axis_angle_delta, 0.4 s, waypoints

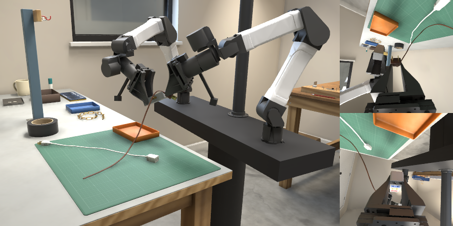R 362 -33 150, -39 76 -52, -88 -48 -4, 29. L 344 101 207, 57 -68 -45, 68 71 -20, 21. Camera 783 965 398, -44 -86 -26, -89 45 1

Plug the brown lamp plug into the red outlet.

right position: 0.0 0.0 0.0; gripper: 1.9
left position: -1.4 -4.6 4.1; rotation: -0.45 -0.73 -0.51 16.1; gripper: 1.1
